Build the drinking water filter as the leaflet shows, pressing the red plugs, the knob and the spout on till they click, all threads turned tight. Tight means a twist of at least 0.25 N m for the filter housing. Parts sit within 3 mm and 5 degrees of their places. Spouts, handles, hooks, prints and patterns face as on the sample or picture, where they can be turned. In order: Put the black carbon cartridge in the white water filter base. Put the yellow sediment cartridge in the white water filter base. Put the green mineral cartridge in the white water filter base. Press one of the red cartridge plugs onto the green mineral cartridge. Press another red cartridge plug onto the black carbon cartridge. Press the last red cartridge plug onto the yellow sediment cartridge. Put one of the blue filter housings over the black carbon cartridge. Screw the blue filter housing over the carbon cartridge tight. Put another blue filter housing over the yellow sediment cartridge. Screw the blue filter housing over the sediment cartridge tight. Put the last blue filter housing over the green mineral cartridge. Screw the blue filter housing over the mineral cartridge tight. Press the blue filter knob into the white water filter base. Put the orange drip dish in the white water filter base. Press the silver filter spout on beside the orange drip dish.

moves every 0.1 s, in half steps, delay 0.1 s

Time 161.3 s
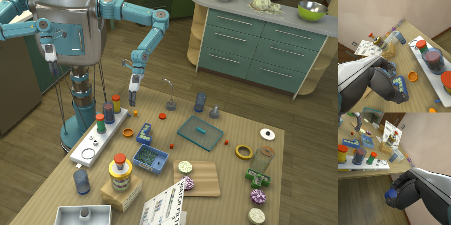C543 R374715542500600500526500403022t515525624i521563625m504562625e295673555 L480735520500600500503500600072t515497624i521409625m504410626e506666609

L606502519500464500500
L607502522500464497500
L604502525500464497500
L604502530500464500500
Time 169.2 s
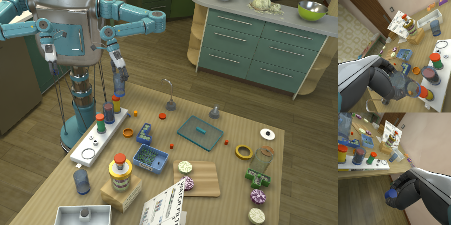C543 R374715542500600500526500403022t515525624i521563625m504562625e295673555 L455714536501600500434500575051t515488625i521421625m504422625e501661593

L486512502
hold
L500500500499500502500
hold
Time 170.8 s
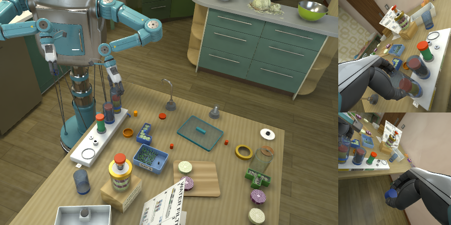C543 R374715542500600500526500403022t515525624i521563625m504562625e295673555 L451740536500600500435500576051t515488625i521421625m504422625e497672587

L500530500
L500516500
Lt504472495m501510498
L497504500
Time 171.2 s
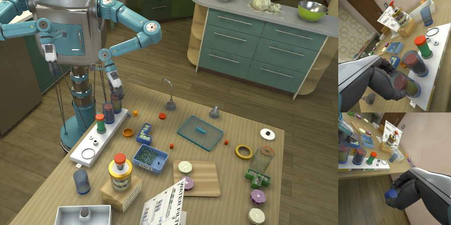C543 R374715543500600500526500403022t515525624i521563625m504562625e295673555 L451745537500600500435500576051t514488624i521421625m504422625e496673587

hold
L497504500500508500500
L497504500502546501500
L497504500502588501500
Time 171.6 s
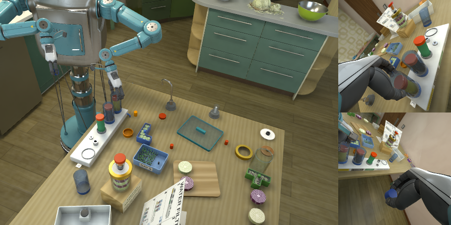C543 R374715542500600500526500403022t515525624i521563625m504562625e295673555 L451745537500600500445500584051t514488624i521421625m504422626e498672590

L496504502500610500500
L496506502500610500500
L498506503502596501500e519476550
L498506503500580503500
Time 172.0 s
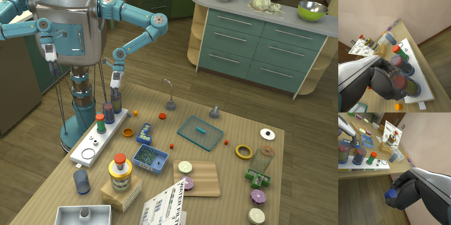C543 R374715543500600500526500403022t515525624i521563625m504562625e295673555 L451745537501600501517499599051t515488624i521421625m504422625e505668605

L498506503500572503500
L498504503500566500500
L498504503500562500500
L499506502502558501500
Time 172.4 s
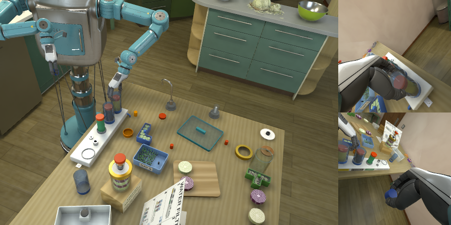C543 R374715542500600500526500403022t515525624i521563625m504562625e295673555 L451745537501600500561499579051t515488624i521421625m504422625e506666606

L500506503502558501500
L500506503500564500500e491510475
L500506503500574500500
L500504503502580501500
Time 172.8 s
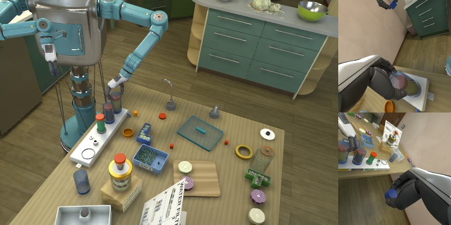C543 R374715543500600500526500403022t515525624i521563625m504562625e295673555 L451745537501600500590499543051t516488625i521421625m504422625e504667601

L500506503502592501500
L500506503502604501500
L500504503502612501500
L500504503502614501500
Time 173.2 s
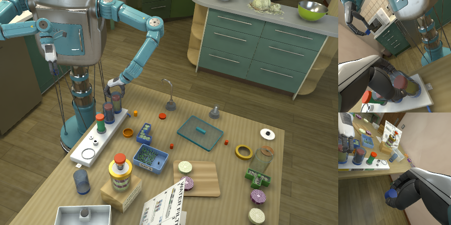C543 R374715543500600500526500403022t515525624i521563625m504562625e295673555 L451745537500600500596500473051t516488625i521421625m504422625e497670587

L502506501500614500500e440508421
L502504501500614500500
L503504500501614498500e439500435
L503506500501614498500
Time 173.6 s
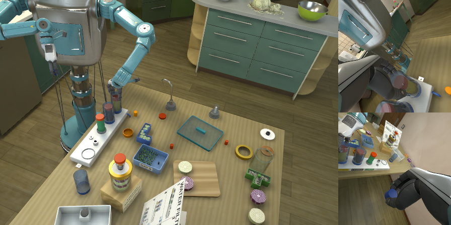C543 R374715543500600500526500403022t515525624i521562625m504562625e295673555 L451745537500600499545500411051t516488625i521421625m504422625e485671572

L501504498501614498500e450494456
L501504498501610498500
L502504497502572501500
L501504498502530501500
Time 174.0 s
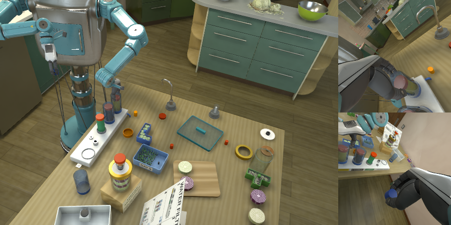C543 R374715543500600500526500403022t515525624i521563625m504562625e295673555 L451745537500600500476500403051t516487625i521421625m504422626e477670566

L501504498
hold
Lt501477496i499515497m500507498
L501502498500498500500t500491499i500506499m500503499
L501500498500496500500t500501500i500499500m500499500
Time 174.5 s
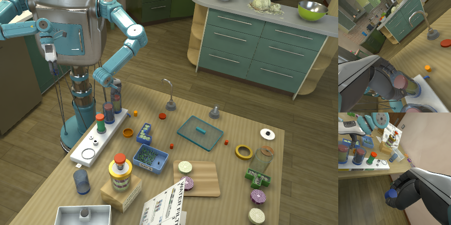C543 R374715543500600500526500403022t515525624i521563625m504562625e295673555 L451745537500600500474500403052t516488624i521420625m504422625e477670566

Li500499500
Lt501502500i500499500m500499500
Lt501502500i500498500m500498500
L500500500500494500500t501505500i500496500m500494500
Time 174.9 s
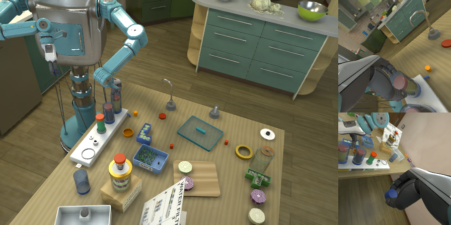C543 R374715542500600500526500403022t515525624i521562625m504562625e295673555 L451745537500600500475500403056t516490624i521418625m504419626e477670566

L500500500500460500500t500504500i500495500m500493500e508500506
L500500500500420500500t499502500i500497500m500495500
L500500500500400500500t499500500m500499500
L499500502500396500500e543504539
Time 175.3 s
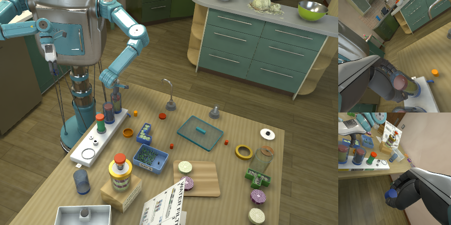C543 R374715542500600500526500403022t515525624i521563625m504562625e295673555 L451745537501600500523500403065t516494624i521414625m504413626e481671569

L499500502500394500500
L500500500500394500500
L500500500499394502500e557494564
L499500502499396502500
